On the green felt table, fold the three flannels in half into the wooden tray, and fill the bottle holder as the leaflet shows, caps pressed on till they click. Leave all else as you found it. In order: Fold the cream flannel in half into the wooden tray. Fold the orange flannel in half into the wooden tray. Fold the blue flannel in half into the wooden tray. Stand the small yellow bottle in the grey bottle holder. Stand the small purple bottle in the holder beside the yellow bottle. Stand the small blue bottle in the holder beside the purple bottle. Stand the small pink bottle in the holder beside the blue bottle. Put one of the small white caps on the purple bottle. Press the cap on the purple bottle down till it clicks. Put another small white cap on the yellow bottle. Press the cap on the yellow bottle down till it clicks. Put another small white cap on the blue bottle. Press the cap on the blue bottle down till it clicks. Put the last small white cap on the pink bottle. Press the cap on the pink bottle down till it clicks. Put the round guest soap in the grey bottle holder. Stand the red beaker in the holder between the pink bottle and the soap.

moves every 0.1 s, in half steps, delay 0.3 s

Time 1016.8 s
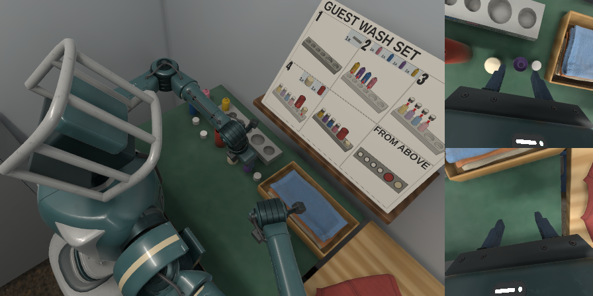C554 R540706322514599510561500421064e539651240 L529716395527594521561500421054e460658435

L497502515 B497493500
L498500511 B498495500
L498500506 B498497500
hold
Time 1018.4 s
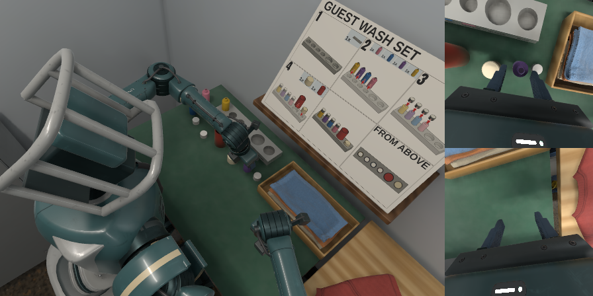C554 R541706316514599510561500421064e540651235 L530720397527594521561501421047e458659432

L505508503
L502504501
hold
L500500500
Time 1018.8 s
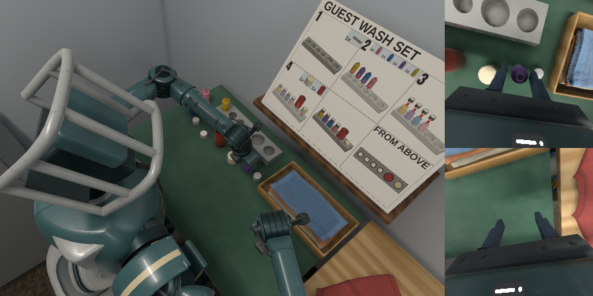C554 R541706316514599510561500421064e540651235 L532724398527594521561500420047e459661432

hold
L500500500500498500495
hold
L500500500500500500495
hold
L500500500500500500495
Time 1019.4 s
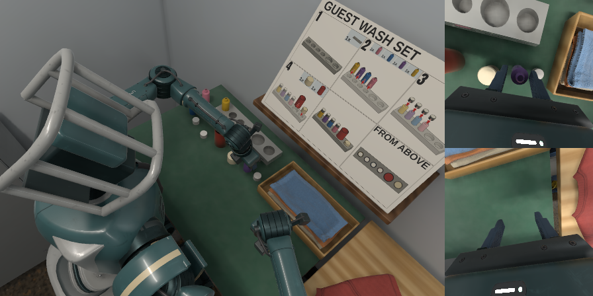C554 R541706316514599510561500421064e540651235 L532724398527594521561500421042e459661432

hold
L500500500500500500495
hold
hold
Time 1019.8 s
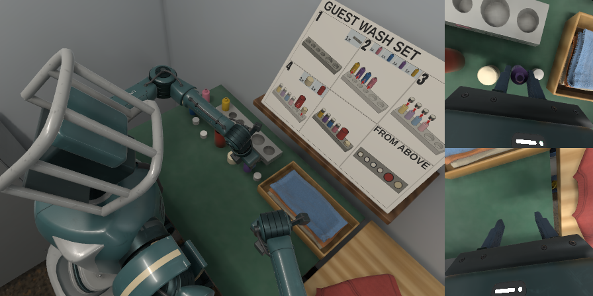C554 R541706316514599510561500421064e540651235 L532724398527594521561500421032e459661432

L500500500500500500505
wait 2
L498492499
L495484497
L493478496
L492478497
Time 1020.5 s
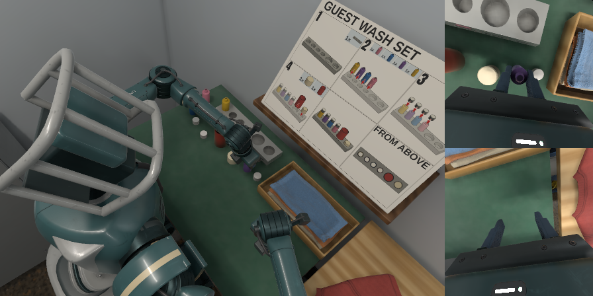C554 R541706316514599510561500421064e540651235 L532724398527594521561500421031e459661432

L492478497498500499500
L492476497
L492476497
L491476499
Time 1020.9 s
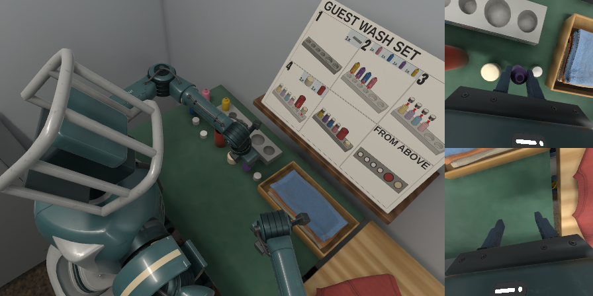C554 R541706316514599510561500421064e540651235 L531720397527594521561500421031e458659432

L491472503e491476506
L487470506e491476506
L482468509
L477466516
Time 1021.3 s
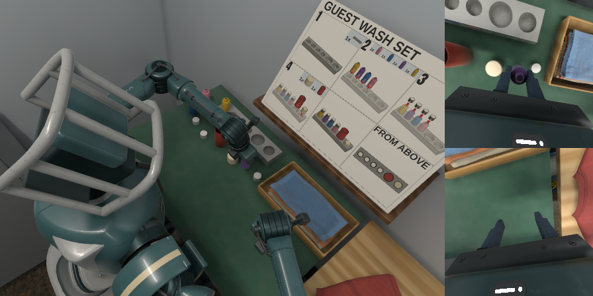C554 R541706316514599510561500421064e540651235 L529715397527594520561499421031e457657433

L475466524
L473466526
L470472531
L468476534
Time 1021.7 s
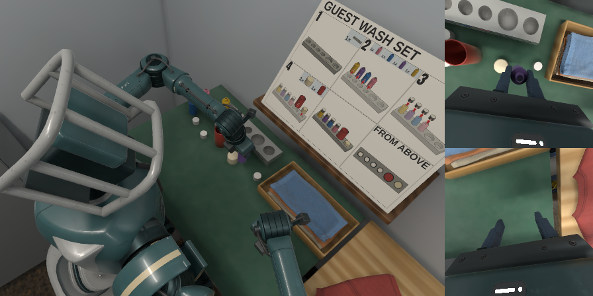C554 R541706316514599510561500421064e540651235 L525708399527594520561499421031e453653436

L471484536
L476490539
L479494546
L482496553e460498517
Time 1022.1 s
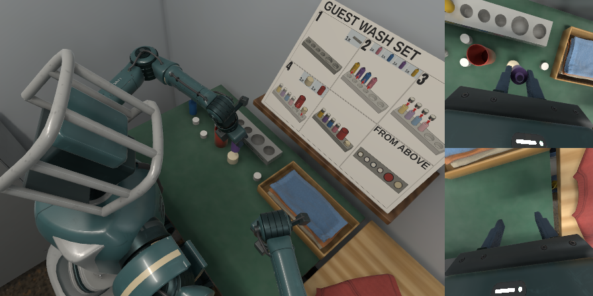C554 R541706316513599510561500421064e540651235 L518701406527594520561499421031e443650442

L486496558e458494516
L490496563
L493498565
L495498562
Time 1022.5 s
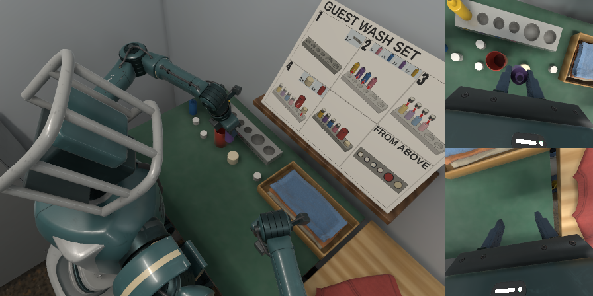C554 R541706316514599510561500421064e540651235 L514700417527594520561499421031e434649446

L498498561
L501498556
L503500550
L505500544
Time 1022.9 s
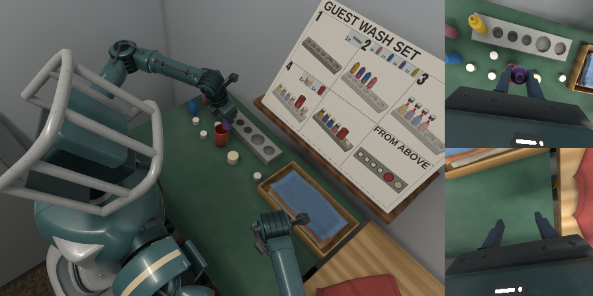C554 R541706316514599510561500421064e540651235 L512699431527594520561499421031e427651448

L505506539
L507512536
L508518534
L511520531
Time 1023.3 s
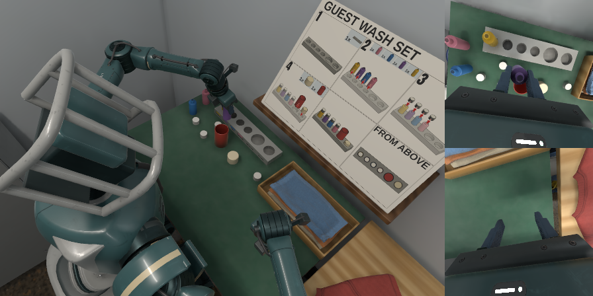C554 R541706316514599510561500421064e540651235 L513699440527594520561499421031e425651448

L510522528
L509522526
L509522523501500498500
L509522523e506504499
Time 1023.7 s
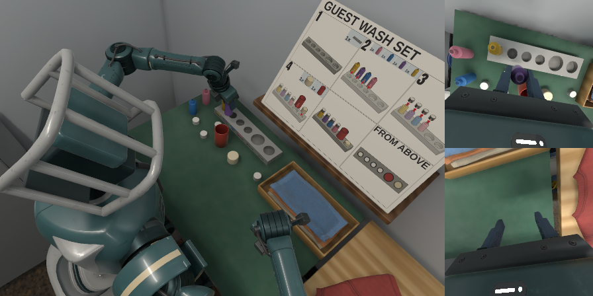C554 R541706316514599510561500421064e540651235 L514703448527594520561499421031e426653449

L510522521e508502498
L509520518
L509520516
L509518516
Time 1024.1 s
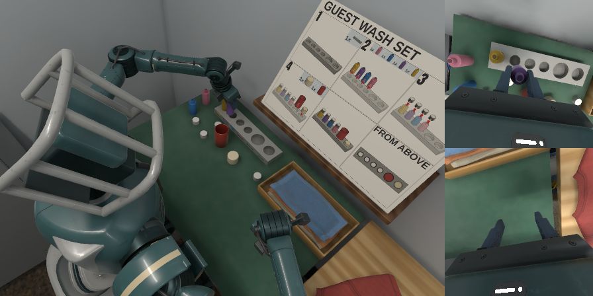C554 R541706316514599510561500421064e540651235 L517708454527594521561500421031e427655448

L508516513
L508516510
L504510508
hold
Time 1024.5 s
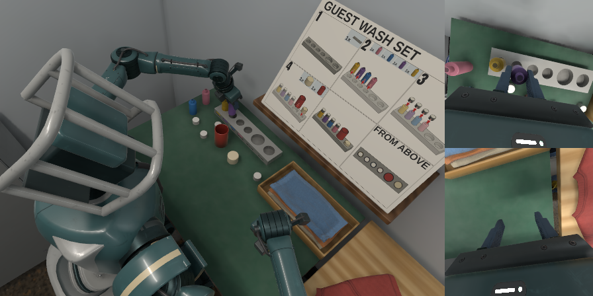C554 R541706316514599510561500421064e540651235 L519713457528594521561500421031e429657448

hold
L500500500
L500502500
L501506498
L501508498
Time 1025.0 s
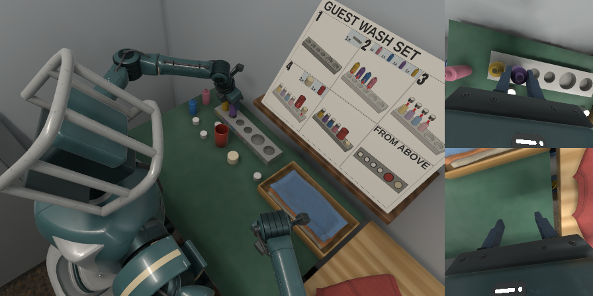C554 R541706316514599510561500421064e540651235 L519715459528594521561500421031e429658448

L501508498
L498508499
L498510499
L500510500
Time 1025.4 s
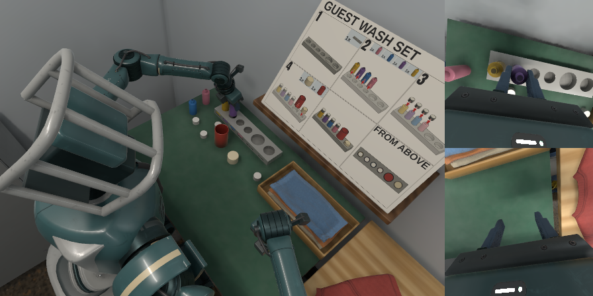C554 R541706316514599510561500421064e540651235 L520716458528594521561500421031e430659448

L500510500
L500510500
L500512500
L500512500
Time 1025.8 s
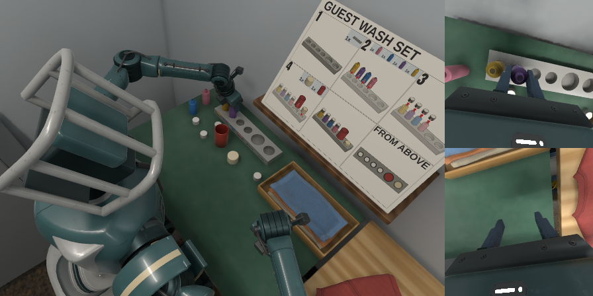C554 R541706316514599510561500421064e540651235 L519718458528594521561500421031e430660448

L500510500
L500510500
L500510500
L500506500
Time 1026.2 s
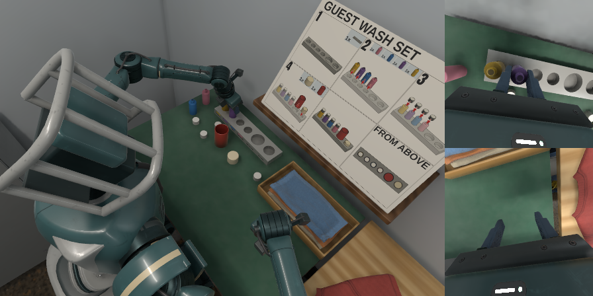C554 R541706316514599510561500421064e540651235 L519721458528594521561500421031e430661448

L500500500
hold
hold
hold
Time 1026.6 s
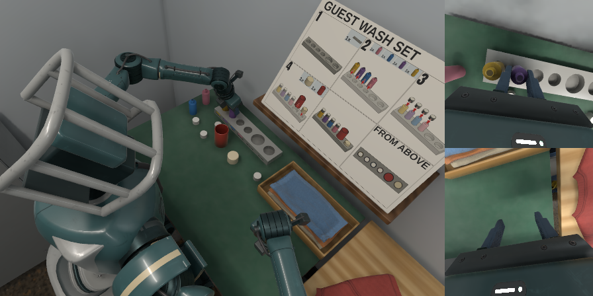C554 R541706316514599510561500421064e540651235 L519722458528594521561500421031e430661447

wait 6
L500500500500500500510
L500500500500500500506
hold
hold
L498496499
L497488498
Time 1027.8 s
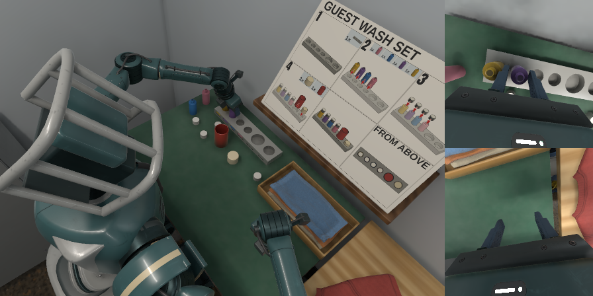C554 R541706316514599510561500421064e540651235 L519722458528594521561500421039e430661447

L495480497
L493476496
L492474494500500500503
L492474494
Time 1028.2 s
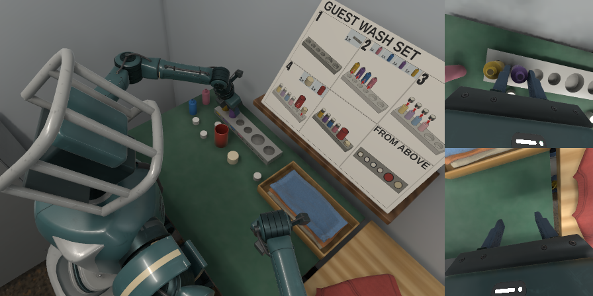C554 R541706316514599510561500421064e540651235 L519720458528594521561500421037e429661448

L493474493
L493476493
L493482496
L497490498
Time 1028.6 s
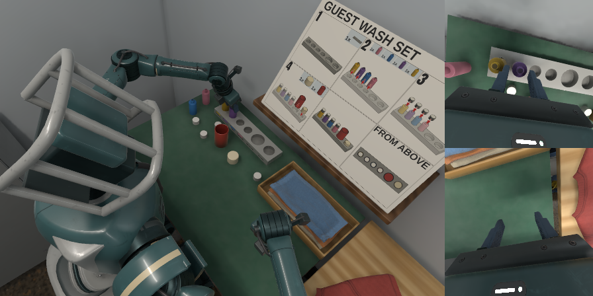C554 R541706316514599510561500421064e540651235 L517714457528594521561500421040e427658448

hold
hold
L491496506498500503503
L481492511496500507505
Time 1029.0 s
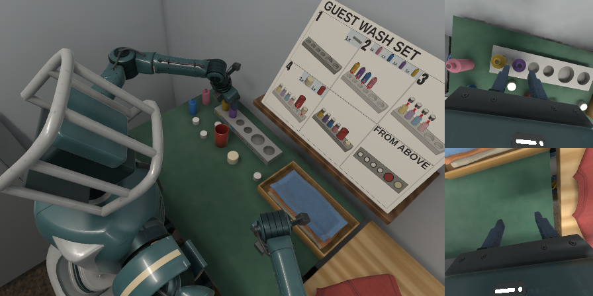C554 R541706316514599510561500421064e540651235 L516711456528594521561500421040e426657448

L471490514493500510500
L466490516492502512503
L457490517491502511500
L450492522489500512505
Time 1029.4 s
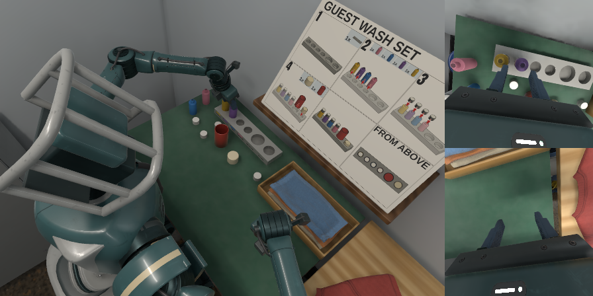C554 R541706316514599510561500421064e540651235 L513710457525595519561500421045e425657449

L442494522490500515500
L439496520490500515500e469488503
L437500518491500513500
L436506517491500513500
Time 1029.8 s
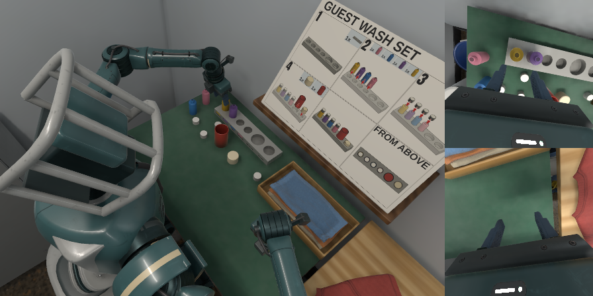C554 R541706316514599510561500421064e540651235 L503708462516598512561500421053e419656450

L439512512492500512500
L446514510493500510500
L452516507494500508500
L461516505496500507500
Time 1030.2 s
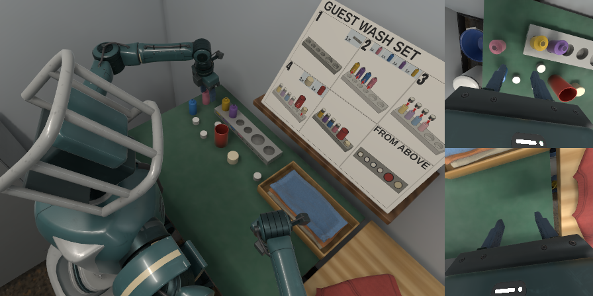C554 R541706316514599510561500421064e540651235 L490708465506600505561500420053e411655450

L467516502497500505500
L474512502498500503500
L486506500
hold
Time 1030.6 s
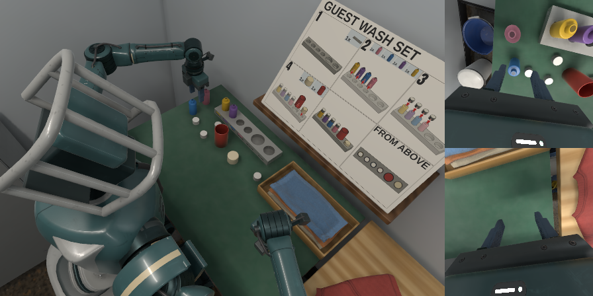C554 R541706316514599510561500421064e540651235 L480712467501600501561500420053e406656451

L500500500
hold
L502502501
L500508500
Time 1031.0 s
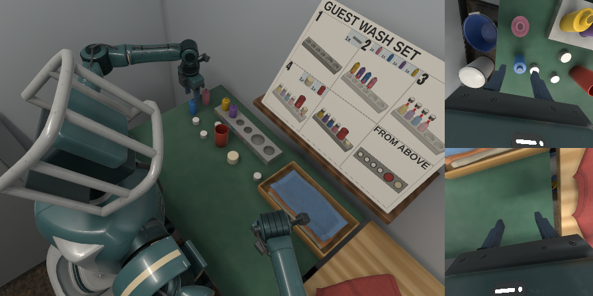C554 R541706316514599510561500421064e540651235 L477713467500600500561500420053e404657450

L501514498500500500497
L499522497
L499530497498498499496
L499534497
L498532499
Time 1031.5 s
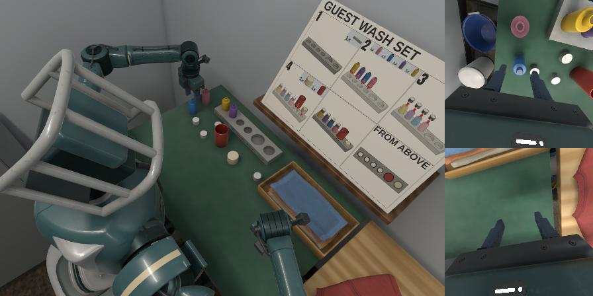C554 R541706316514599510561500421064e540651235 L477715467500600500561500420050e404657450

L501526498
L501518498
hold
hold
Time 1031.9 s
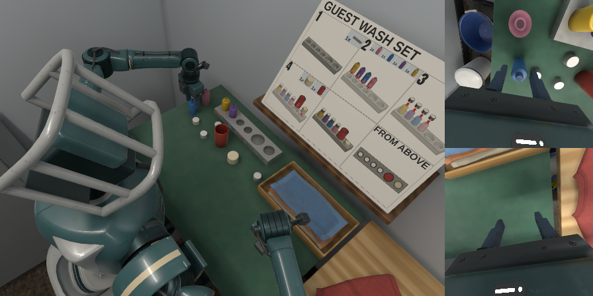C554 R541706316514599510561500421064e540651235 L477722466500600500561500421048e404660450

L500500500
hold
L500500500500500500495
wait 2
L500500500500500500495
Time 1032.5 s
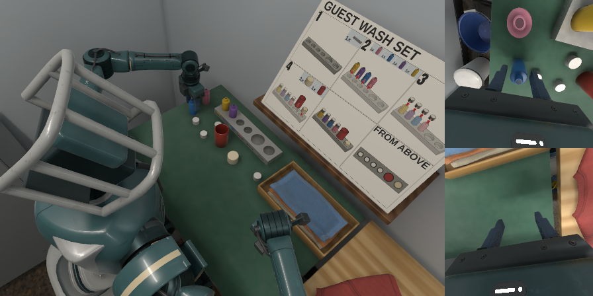C554 R541706316514599510561500421064e540651235 L477724466500600500561500421048e404661450

hold
L500500500500500500495
hold
L500500500500500500495
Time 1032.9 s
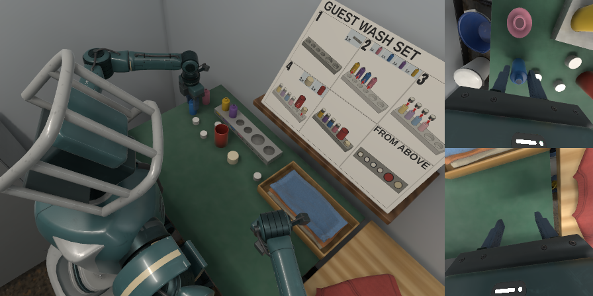C554 R541706316514599510561500421064e540651235 L477724466500600500561500421038e404661450

hold
hold
hold
L500500500500500500495
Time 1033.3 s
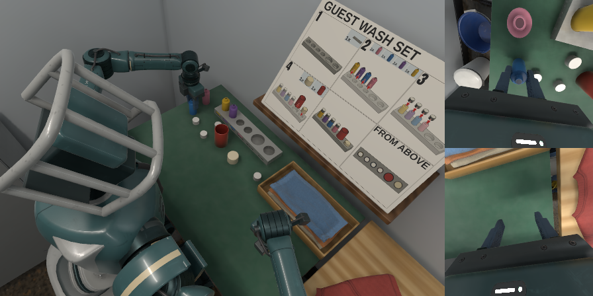C554 R541706316514599510561500421064e540651235 L477724466500600500561500421031e404661450

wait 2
L500490500
L500482500
L501476498
L502474497e506484502
L504474498
L507478497
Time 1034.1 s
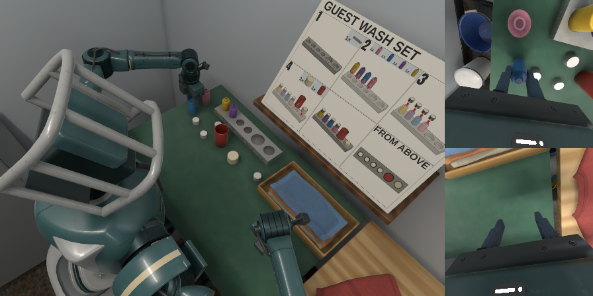C554 R541706316514599510561500421064e540651235 L477721466500600500561500421031e404660450

L508484496
L512486493501500503500
L517490489
L523490484
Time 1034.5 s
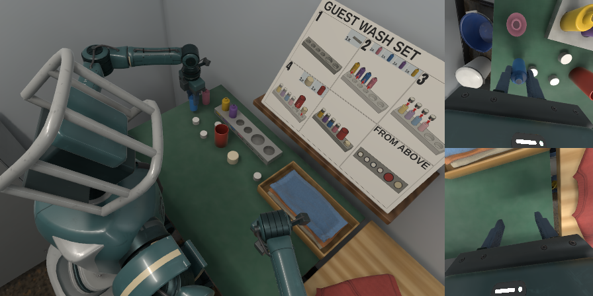C554 R541706316514599510561500421064e540651235 L478716465500600500561500421031e405657451

L529492481
L537492477
L545492472
L549492470
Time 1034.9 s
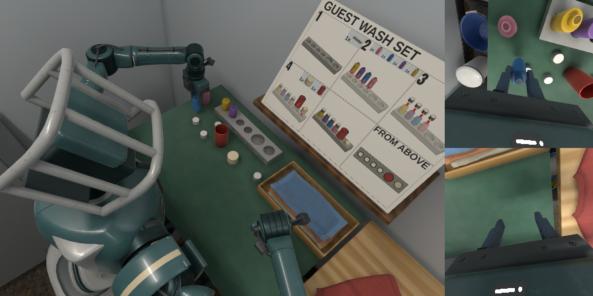C554 R541706316514599510561500421064e540651235 L483714462499600500561501421031e410657451

L552496469
L553498471
L550498471
L549498470e548494489
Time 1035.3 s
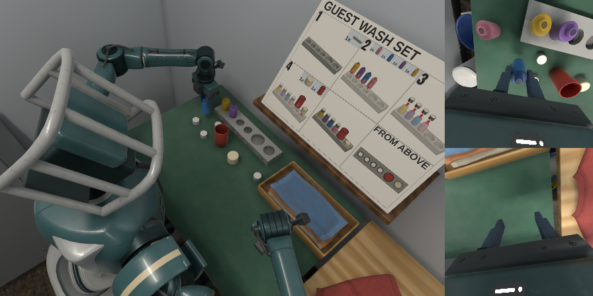C554 R541706316514599510561500421064e540651235 L494712456499600500561501421031e420657450

L548500472e542490487
L547500473e545498487
L546500478e546502485
L542500480
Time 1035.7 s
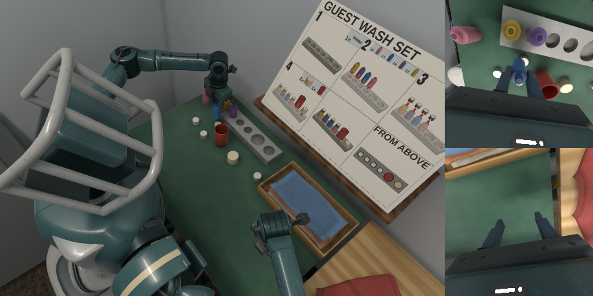C554 R541706316514599510561500421064e540651235 L505712449499600500561501421031e430656447

L538500487499500497500
L533500493
L530502498
L528504502
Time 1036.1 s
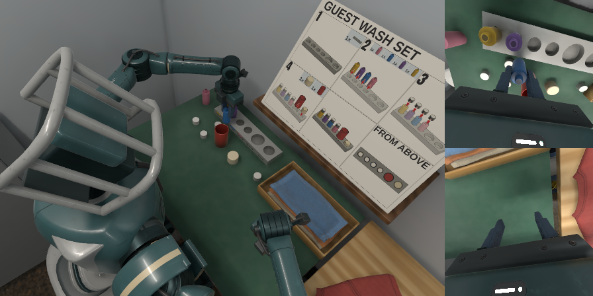C554 R541706316514599510561500421064e540650235 L513712445499600500561501421031e438656445

L526504505
L524504507
L523506508
L521506509
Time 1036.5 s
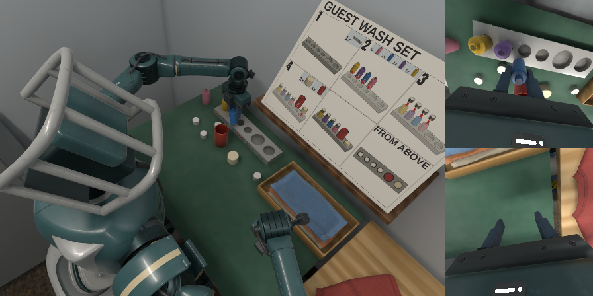C554 R541706316514599510561500421064e540650235 L520713446500600500561500421031e445657441

L519506511
L517506511
hold
L502500501
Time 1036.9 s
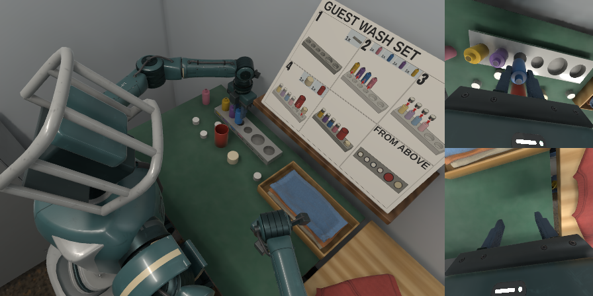C554 R541706316514599510561500421064e540650235 L525714448500600500561500421031e450657438

hold
hold
L500500500
L500504500
L500506500
